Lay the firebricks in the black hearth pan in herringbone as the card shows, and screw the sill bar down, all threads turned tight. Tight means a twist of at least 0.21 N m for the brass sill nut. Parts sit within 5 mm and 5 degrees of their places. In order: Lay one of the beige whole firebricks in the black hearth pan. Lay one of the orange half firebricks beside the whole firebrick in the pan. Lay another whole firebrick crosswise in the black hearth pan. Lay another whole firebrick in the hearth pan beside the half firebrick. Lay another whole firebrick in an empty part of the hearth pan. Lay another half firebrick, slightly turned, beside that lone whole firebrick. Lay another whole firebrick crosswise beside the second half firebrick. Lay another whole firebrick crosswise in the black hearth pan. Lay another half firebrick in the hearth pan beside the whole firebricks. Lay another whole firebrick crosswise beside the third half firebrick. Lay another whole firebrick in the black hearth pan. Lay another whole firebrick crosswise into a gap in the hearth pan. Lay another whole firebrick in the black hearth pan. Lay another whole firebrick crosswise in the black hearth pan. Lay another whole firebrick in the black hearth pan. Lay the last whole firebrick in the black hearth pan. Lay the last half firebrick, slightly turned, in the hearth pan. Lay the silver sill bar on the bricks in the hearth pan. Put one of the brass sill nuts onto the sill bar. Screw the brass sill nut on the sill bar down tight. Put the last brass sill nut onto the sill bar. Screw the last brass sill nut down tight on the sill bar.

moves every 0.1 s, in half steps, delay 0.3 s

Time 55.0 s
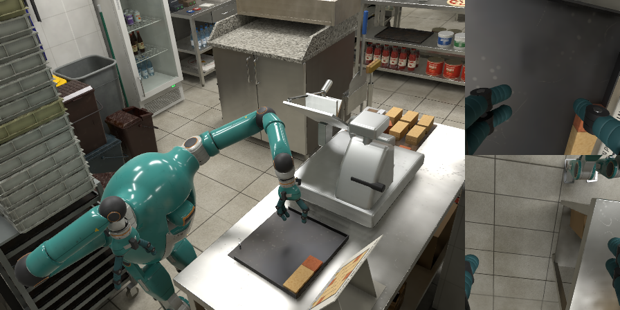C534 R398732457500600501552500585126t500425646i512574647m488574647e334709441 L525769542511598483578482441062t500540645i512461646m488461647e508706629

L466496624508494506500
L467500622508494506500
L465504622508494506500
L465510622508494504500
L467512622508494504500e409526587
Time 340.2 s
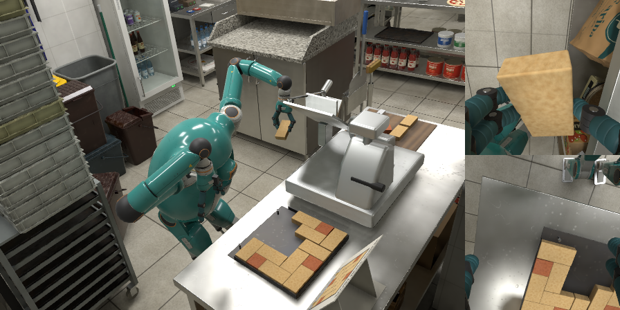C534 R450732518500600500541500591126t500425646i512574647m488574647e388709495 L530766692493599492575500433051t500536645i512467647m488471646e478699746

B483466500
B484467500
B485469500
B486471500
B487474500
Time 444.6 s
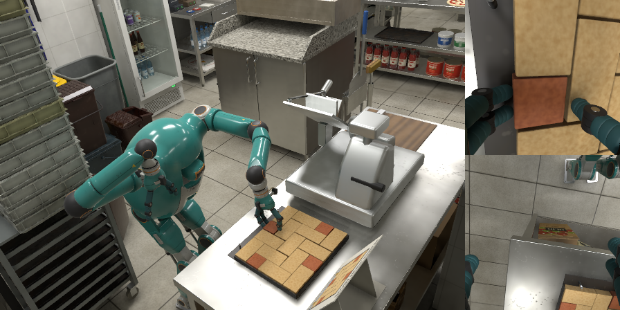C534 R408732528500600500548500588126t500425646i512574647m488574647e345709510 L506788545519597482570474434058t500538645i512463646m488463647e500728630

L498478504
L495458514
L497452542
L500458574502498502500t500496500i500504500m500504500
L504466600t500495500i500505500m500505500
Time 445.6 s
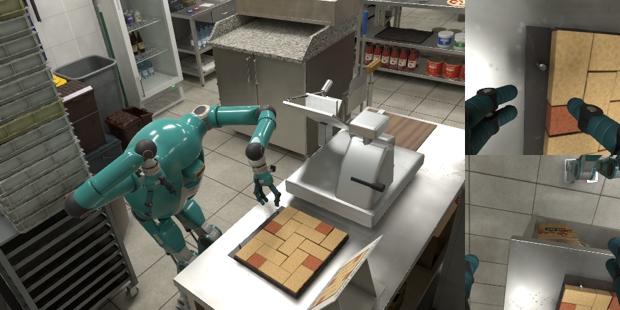C534 R408732528500600501548500588126t500425646i512574647m488574647e345709510 L507774574517597484572476434048t500533645i512468647m488468647e513719656

L522484628t500490498i500508499m500508499
L522486628504498504500t500504501i500499500m500499500e492486626
L524490626506498506500e483486623
L528490626506498506500e471490622
L533490624506498504500e461492620
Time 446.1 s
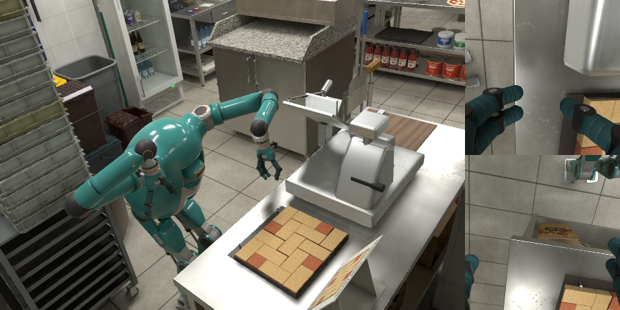C534 R408732528500600501548500588126t500425646i512574647m488574647e345709510 L512769609515598487573480435033t500524644i512474646m488474646e516715690

L535492624504498504500e449490613
L537494622504498504500
L541494623504498504500
L543498621506498504500
L545500619506498504500
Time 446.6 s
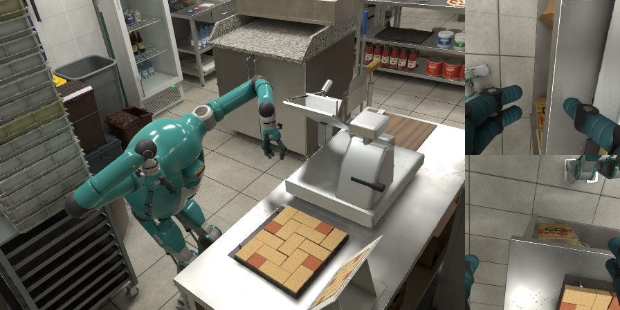C534 R408732528500600501548500588126t500425646i512574647m488574647e345709510 L521767644511599490575486436042t500530645i512472646m488472646e504713723

L549502619504498504500
L551502617504498504500
L553504615504498504500
L555506616504498504500
L559508614504498502500
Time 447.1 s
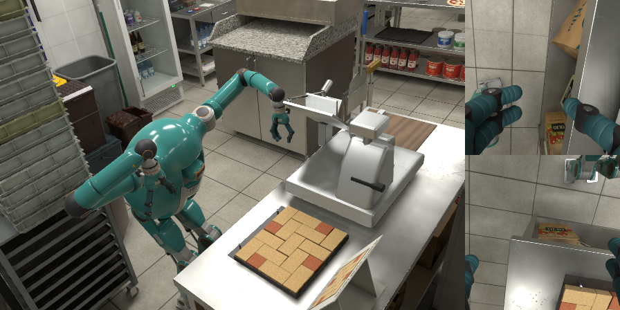C534 R408732528500600501548500588126t500425646i512574647m488574647e345709510 L533767677506600494577491437042t500530645i512472646m488472646e487711742

L559510612504498502500
L563512610504498502500
L566512608504498502500
L566514604504498502500
L562516596506498502500
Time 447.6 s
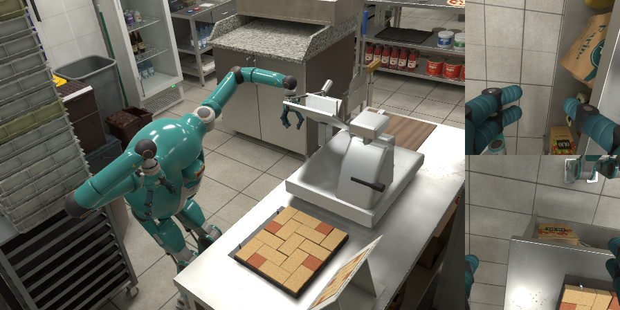C534 R408732528500600501548500588126t500425646i512574647m488574647e345709510 L550769708503600497579496438042t500530645i512472646m488472646e482710745

L550512573
L535508548502500500500
L517504523502500500500
hold
L502500498
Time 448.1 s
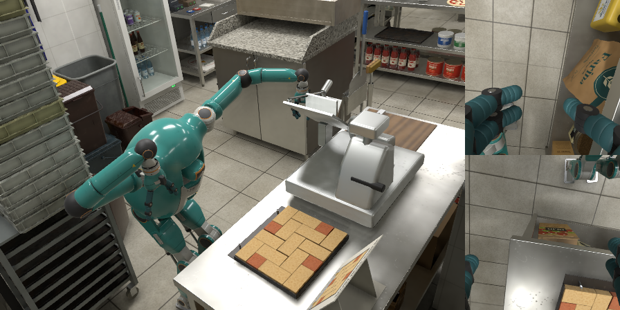C534 R408732528500600500548500588126t500425646i512574647m488574647e345709510 L564772731500600499579499439042t500530645i512472646m488472646e490714740

hold
hold
hold
B501502499
B504506498
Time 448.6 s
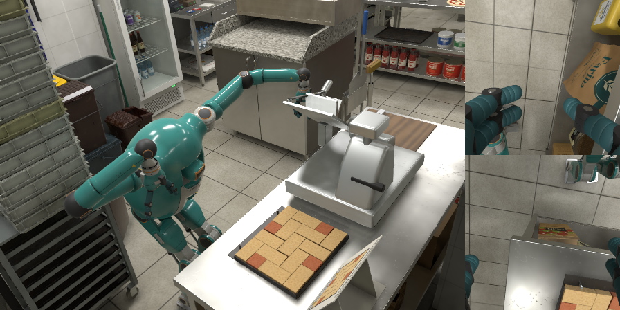C534 R408732528500600500548500588126t500425646i512574647m488574647e345709510 L565773732500600500579500439042t500530645i512472646m488472646e490715740

B508510498
B512515497
B515519495
B518523494
B520526493
B522529492
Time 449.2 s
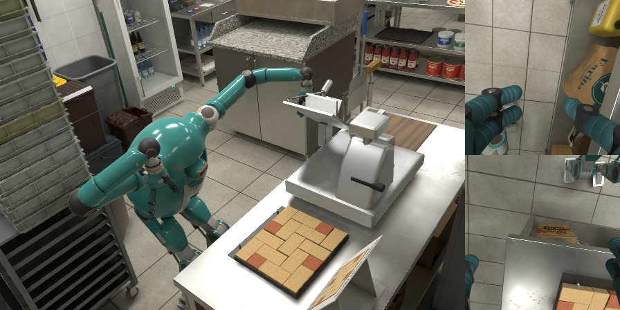C534 R412732530500600501549500587126t500425646i512574647m488574647e351709514 L572772733501600500579500439042t500530645i512472646m488472646e499715742

B524531492
B526533492
B528535491
B529536490
B529536490
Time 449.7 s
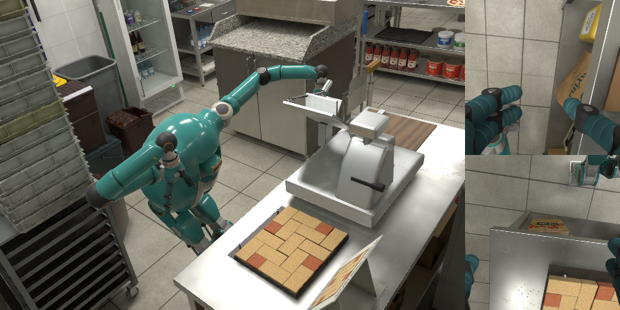C534 R428732538500600500552500586126t500425646i512574647m488574647e366709523 L593773736500600500577500436042t500530645i512472646m488472646e521715747

B529537490
B528537491
B528536491
B527534491
B526532491
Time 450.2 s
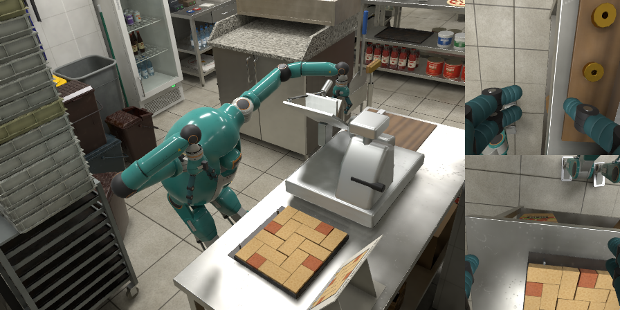C534 R448732546500600501555500584126t500425646i512574647m488574647e386709534 L620773738500600500575500433042t500530645i512472646m488472646e549715752

B524530492
B521528493
B519525494
B516521494
B513517495
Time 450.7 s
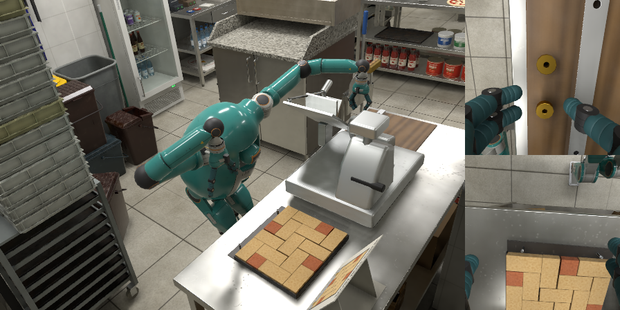C534 R466732553500600501557500582126t500425646i512574647m488574647e403709543 L645773739500600500572500431042t500530645i512472646m488472646e573715755

B510513497
B507509498
B504504499
hold
hold
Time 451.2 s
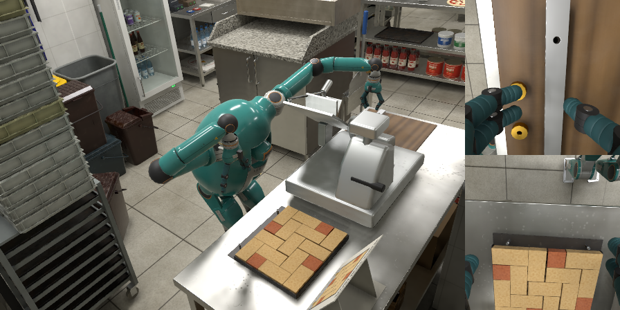C534 R476732557500600500559500581126t500425646i512574647m488574647e412709547 L658773740500600500571500430042t500530645i512472646m488472646e585715757

hold
hold
hold
hold
hold
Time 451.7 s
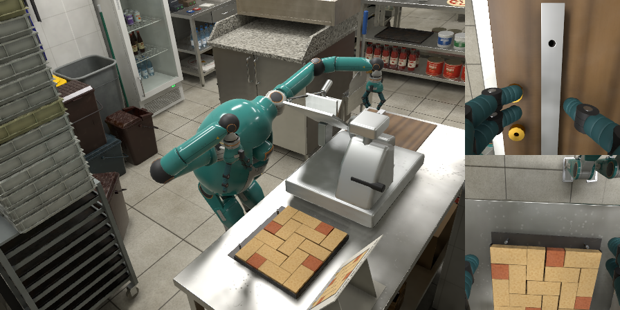C534 R476732557500600501559500581126t500425646i512574647m488574647e412709547 L658773740500600500571500430042t500530645i512472646m488472646e585715757

L508500498500498500500
L518504499
L522506499500496500500
L520506501500494502500
L512502501
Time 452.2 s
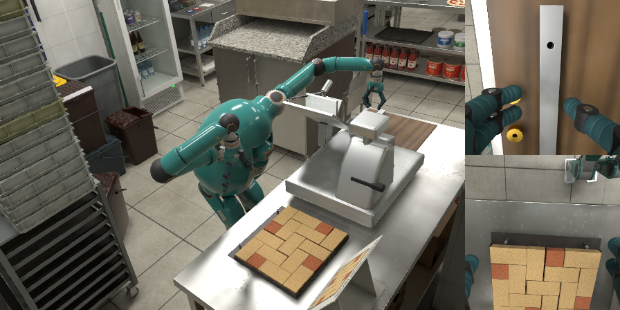C534 R476732557500600500559500581126t500425646i512574647m488574647e412709547 L660773740500600500572500430042t500530645i512472646m488472646e587716755

hold
L500500500
hold
L498502498
L489510487
L475522474
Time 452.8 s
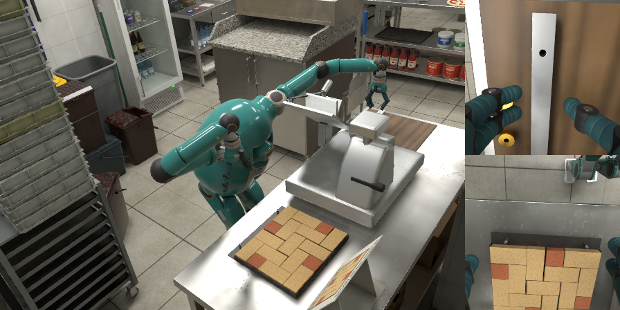C534 R476732557500600500559500581126t500425646i512574647m488574647e412709547 L663774740500600500574500432042t500530645i512472646m488472646e590717752

L462532460500498498500
L457538451
L457542453500498500500
L464542462
L481542477
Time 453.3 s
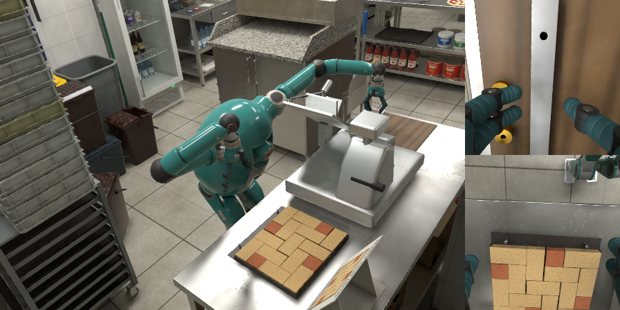C534 R476732557500600501559500581126t500425646i512574647m488574647e412709547 L657779733501600500574500433042t500530645i512472646m488471646e585715757

L494540494
L500528498
L500514500
hold
hold
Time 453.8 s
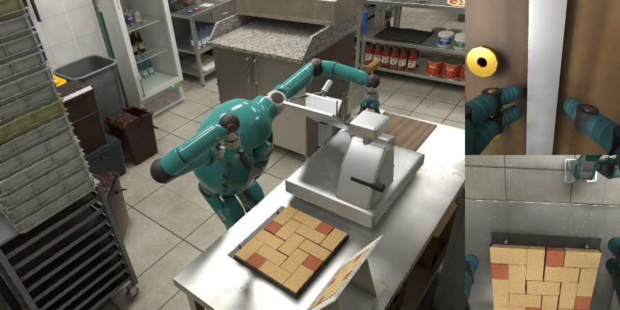C534 R476732557500600501559500581126t500425646i512574647m488574647e412709547 L650791726500600500575500433042t500530645i512472646m488471646e585716758

Lt500496500i500503501m500503501
Lt500488500i500511501m500511501
Lt500488500m500511500
Lt500496499i500503499m500503499
Lt500489496i500509497m500509497
Lt500479491i500516494m500516494
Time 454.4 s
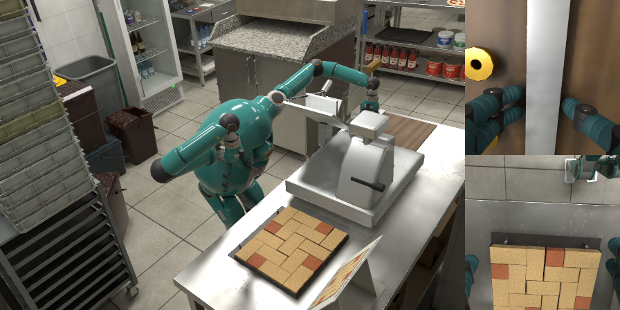C534 R476732557500600501559500581126t500425646i512574647m488574647e412709547 L650792726500600500575500433030t500524646i512477647m488476647e585716758

L502496500t500475489i500520493m500520493
L504480504t500475489
L508460508t500474488i500521492m500520492
L515438519
L514424529500502500500
L482430537500512500500
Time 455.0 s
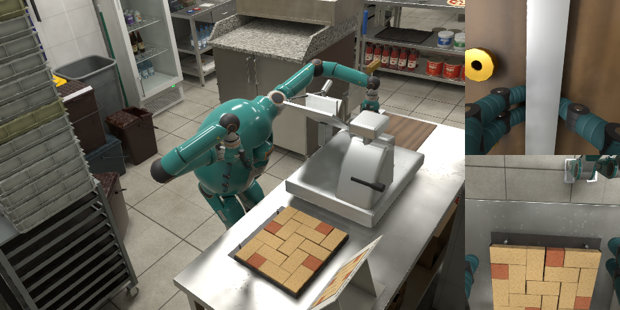C534 R477732557500600500559500581126t500425646i512574647m488574647e412709547 L651789726500600500574500433024t500520645i512479646m488479646e584716758

L443446541500520500500
L436462534500520500500
L451474521500516500500
L476488507
hold
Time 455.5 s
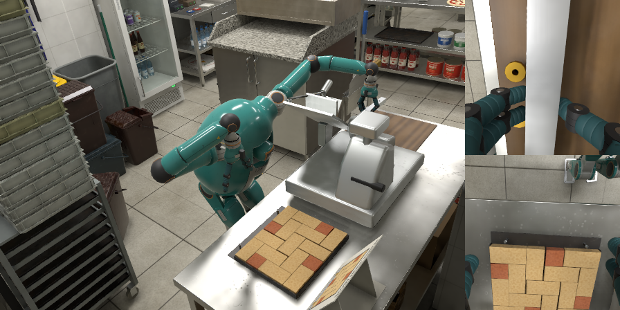C534 R477732557500600500559500581126t500425646i512574647m488574647e412709547 L646774735500600500567500426024t500520645i512479646m488479646e575708764

hold
L500496500
hold
B498498501
B496494502
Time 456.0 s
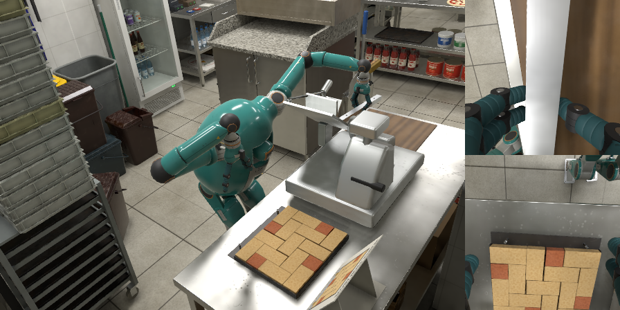C534 R477732557500600500559500581126t500425646i512574647m488574647e412709547 L641772737500600500564500423024t500520645i512479646m488479646e572707766

B493490504
B490486505
B487481507
B485478508
B483475509
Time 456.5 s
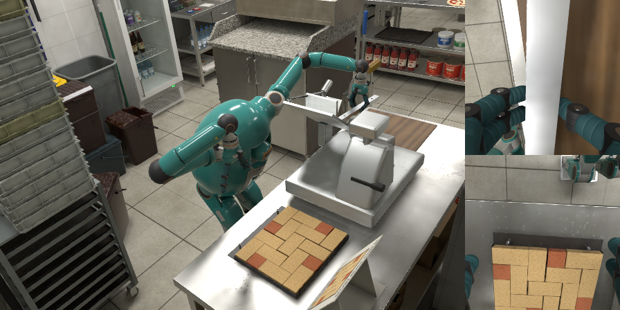C534 R473732556500600500558500581126t500425646i512574647m488574647e409709545 L636772737500600500564500423024t500520645i512479646m488479646e566707765

L498494500 B480472510
B478469511
B477467512
B476465513
B476464513
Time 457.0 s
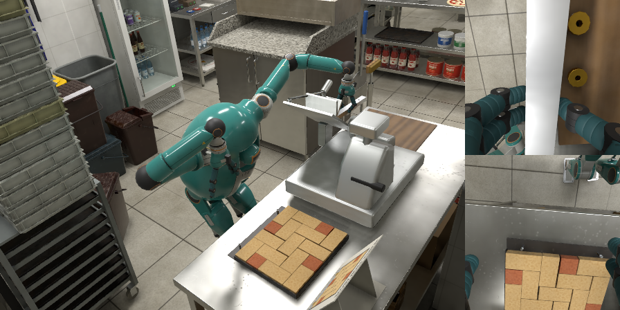C534 R461732550500600500555500583126t500425646i512574647m488574647e397709536 L617772737500600500567500426024t500520645i512479646m488479646e546707763

B475463514
B474462514
B474462514
B475463513
B475464513
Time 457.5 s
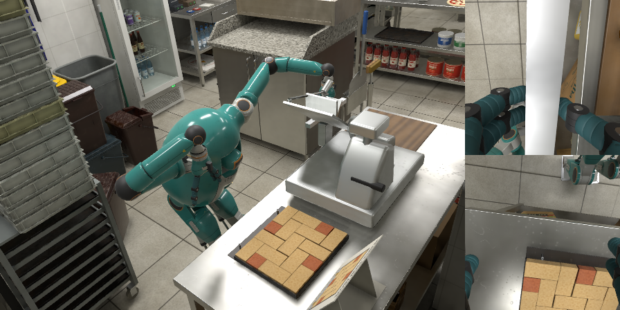C534 R444732541500600500551500586126t500425646i512574647m488574647e381709524 L590772736500600500571500430024t500520645i512479646m488479646e518707758

B476465513
B477467512
B479470511
B481472510
B483475509
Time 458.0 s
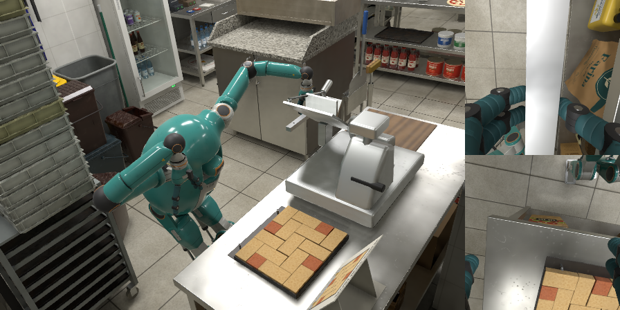C534 R428732531500600500546500589126t500425646i512574647m488574647e366709511 L564772733500600500574500433024t500520645i512479646m488479646e491707751

B485479508
B487482507
B490486505
B493490504
B496494502
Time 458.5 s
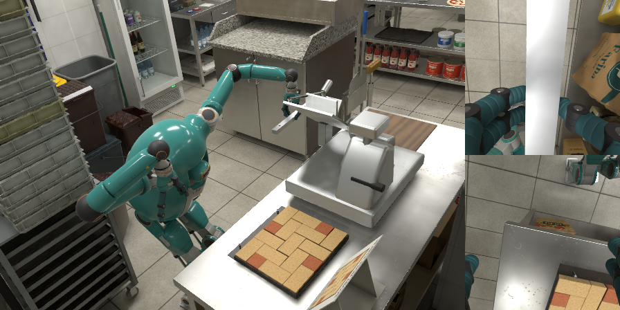C534 R417732524500600500543500590126t500425646i512574647m488574647e356709502 L547772731500600500577500436024t500520645i512479646m488479646e474707747

hold
hold
hold
hold
hold
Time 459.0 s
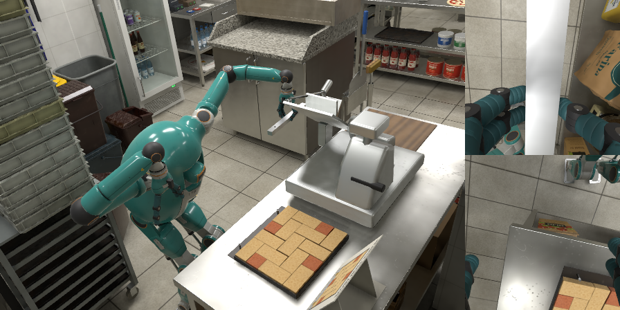C534 R415732522500600500543500590126t500425646i512574647m488574647e354709500 L543772730500600500577500436024t500520645i512479646m488479646e470707745

L487492481
L474492460
L460488433
L447484411
L438484398
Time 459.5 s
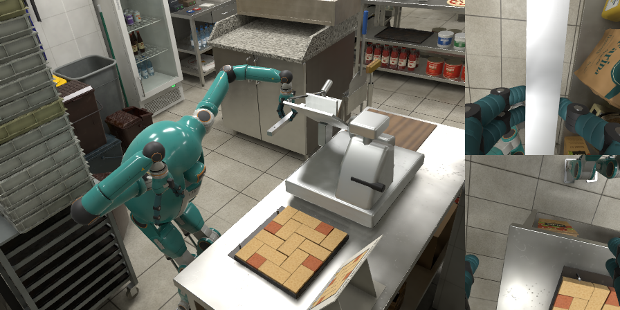C534 R415732522500600500543500590126t500425646i512574647m488574647e354709500 L540772726500600500577500436024t500520645i512479646m488479646e468706746

L436484396500502500500
L436486394
L438486392
L441486388500500502500
L443488388
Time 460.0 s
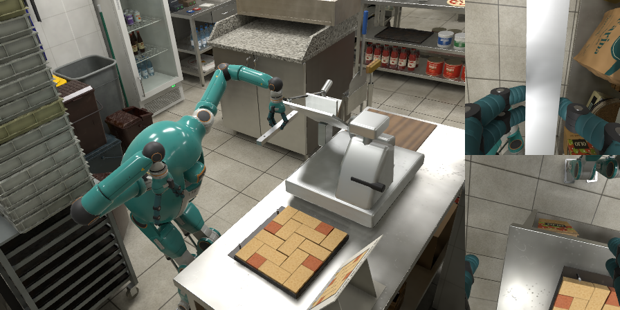C534 R415732522500600500543500590126t500425646i512574647m488574647e354709500 L524769699501600500576499435024t500520645i512479646m488479646e466704746

L443490388
L443490388
L445490386498502502500e596538438
L449492387e599534418
L451492385e598530400
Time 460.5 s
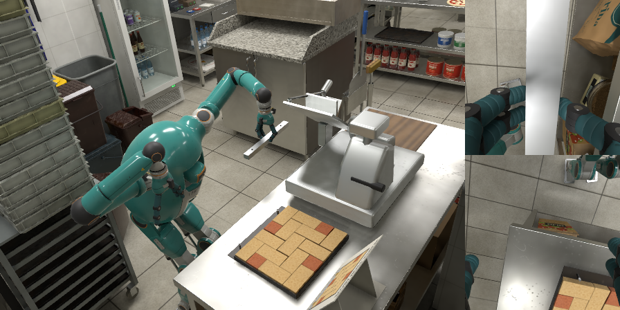C534 R415732522500600500543500590126t500425646i512574647m488574647e354709500 L508766669501600500576500435024t500520645i512479646m488479646e483712739

L451494385500500500500e591524379
L453494385
L455496383
L457498381
L461500381500502502500
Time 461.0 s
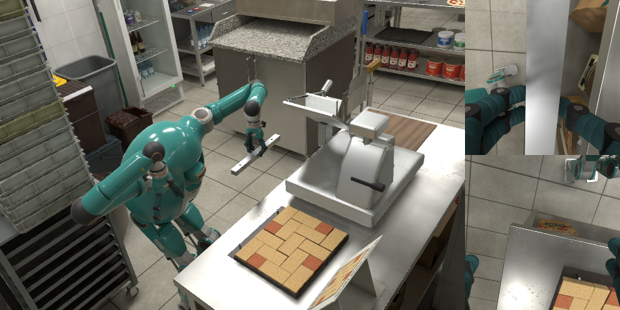C534 R415732522500600500543500590126t500425646i512574647m488574647e354709500 L494765637501600500576500435024t500520645i512479646m488479646e509719709

L465500382
L469502380498502500500
L475506378e489498379
L481508379e479498385
L491512379498502500500e472502394
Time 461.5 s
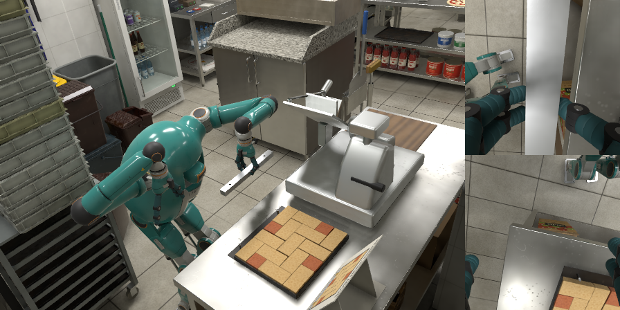C534 R415732522500600500543500590126t500425646i512574647m488574647e354709500 L484766604500600501575501434024t500520645i512479646m488479646e515722670

L499516380e466506400
L511522380e461510408
L523526383498502500500e455512411
L538530394e455514423
L546532407e454514433
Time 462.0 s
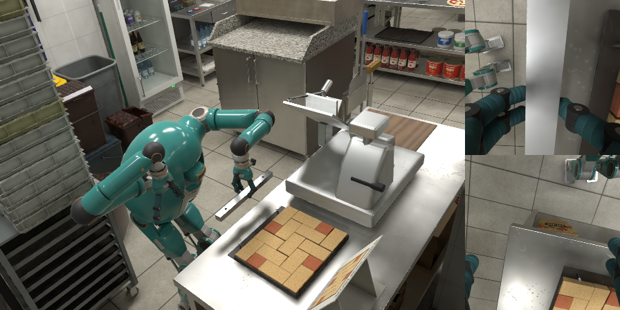C534 R415732522499600500543500590126t500425646i512574647m488574647e354709500 L482772571500600501574501433024t500520645i512479646m488479646e507723640

L542526432e461512450
L533516456496502500500e474508468
L519506479e489502485
hold
L502492500
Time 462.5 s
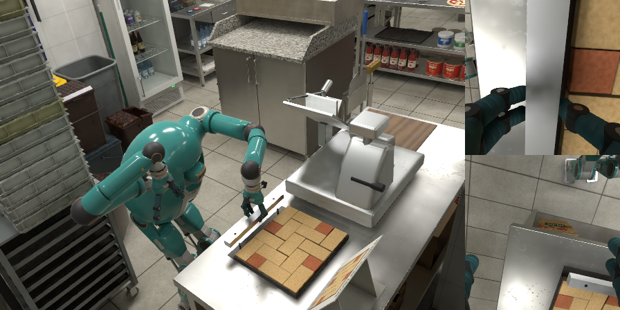C534 R415732522500600500543500590126t500425646i512574647m488574647e354709500 L492780548500600501574501432024t500520645i512479646m488479646e495727622

hold
hold
hold
L502502500
L502506498
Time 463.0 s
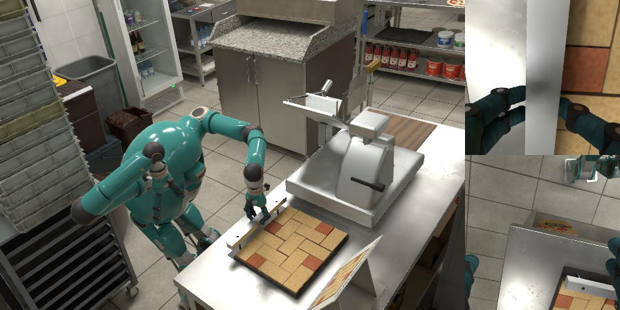C534 R415732522500600500543500590126t500425646i512574647m488574647e354709500 L492780547500600500573500432024t500520645i512479646m488479646e495727622

L500504498
hold
hold
hold
L500498502
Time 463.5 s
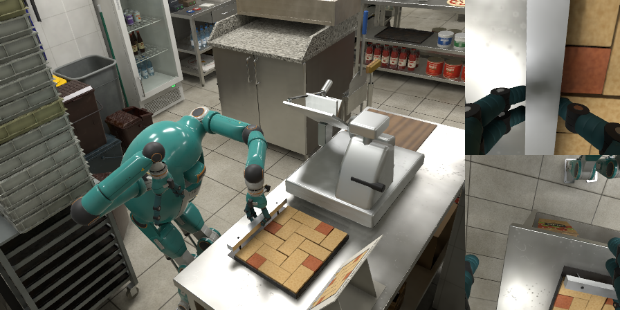C534 R415732522500600500543500590126t500425646i512574647m488574647e354709500 L493782547500600500573500432024t500520645i512479646m488479646e495728622

L500502502
L500506502
L500504502500498500500
L500502502
L500500500500498500500
hold
L500500500500502500500
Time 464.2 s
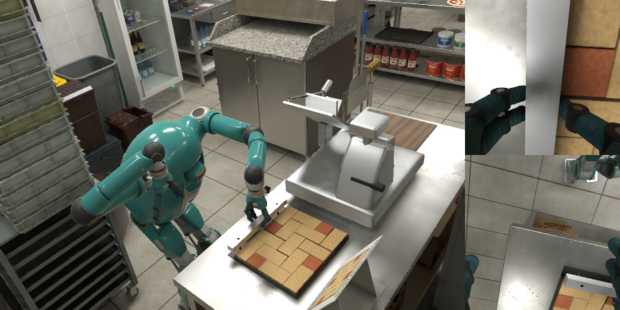C534 R415732522500600500543500590126t500425646i512574647m488574647e354709500 L493784547500600500574500433024t500520645i512479646m488479646e495729622

L500500500500504500500
L500502500500506500500
hold
L498502500500500500500
L498500500
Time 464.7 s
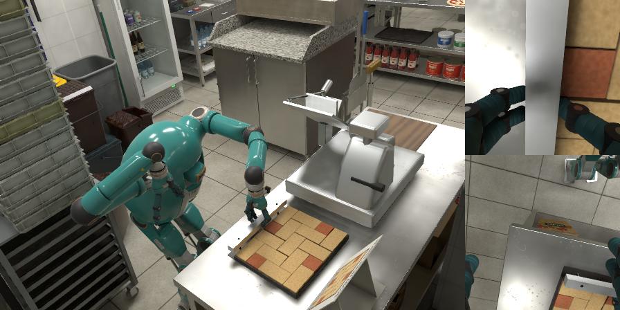C534 R415732522500600500543500590126t500425646i512574647m488574647e354709500 L493784548500600500573500432024t500520645i512479646m488479646e495729622

L498502502500498500500
L496500502
hold
hold
hold
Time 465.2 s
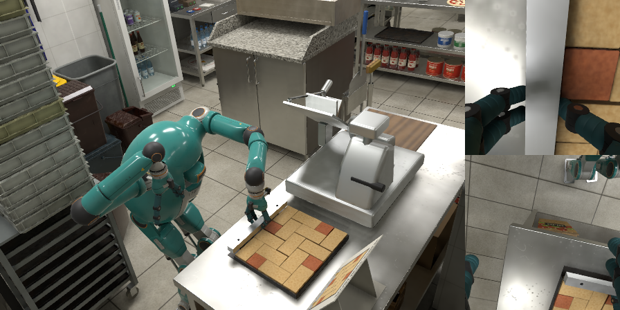C534 R415732522500600500543500590126t500425646i512574647m488574647e354709500 L493786548500600500573500432024t500520645i512479646m488479646e496730623

Lt500480491i500516494m500515495
Lt500484494i500513496m500512497
Lt500487495i500511497m500509498
Lt500489496i500509497m500508498
Lt500490496i500508497m500507498
Lt500491497m500506498
Li500507498
Lt500492497i500506498m500505498
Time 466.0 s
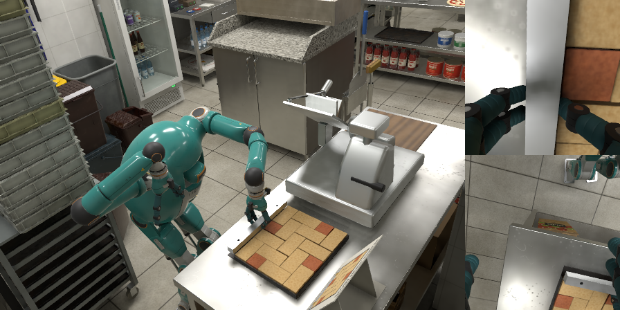C534 R415732522500600500543500590126t500425646i512574647m488574647e354709500 L493786548500600500573500432025t500521645i512479647m488479647e496730623

Lt500492498m500504499
hold
L500504500t500496499m500504499
L502506500t500501500i500500501m500502499
L504502502t500506501i500495501m500496500
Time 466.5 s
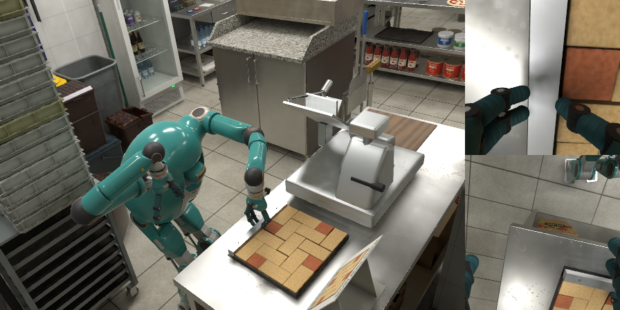C534 R415732522500600500543500590126t500425646i512574647m488574647e354709500 L492785548500600500573500432017t500516644i512483645m488482646e495730622

L502496502t500513502i500489501m500490501
L500490500t500514502i500488501m500488501
L500488500
hold
hold
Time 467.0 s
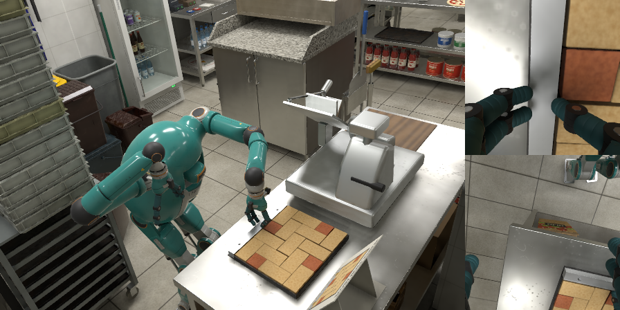C534 R415732522500600500543500590126t500425646i512574647m488574647e354709500 L493785548500600500573500432027t500522645i512478646m488478646e496729623

hold
Li500499500
L502494506500498500500
L503482518500496500500
L505470544500492500500
L509462579500486500500
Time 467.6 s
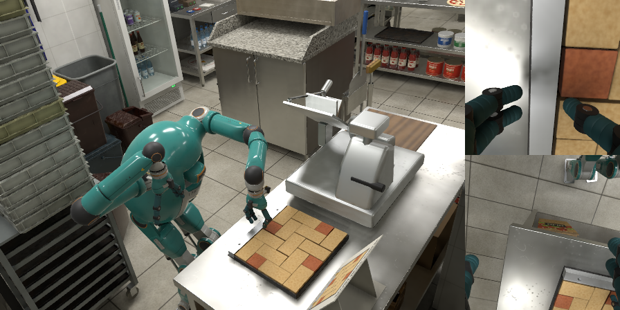C534 R415732522500600500543500590126t500425646i512574647m488574647e354709500 L493784548500600500573500432041t500530646i512472646m488472646e496729623

L514458605500482500500
L517458615500480500500
L517460619502478502500
L519464621502478502500
L521466621502478502500
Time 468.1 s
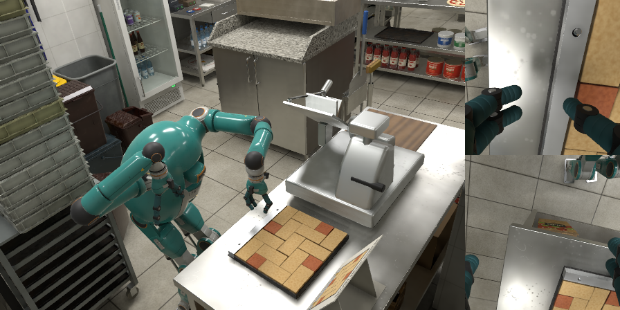C534 R415732522500600501543500590126t500425646i512574647m488574647e354709500 L495775567501600499581499441041t500530646i512471647m488472646e509724644

L525472622502478502500
L527474622502478500500
L529478624502478500500
L529482624502478502500
L531486624502478502500
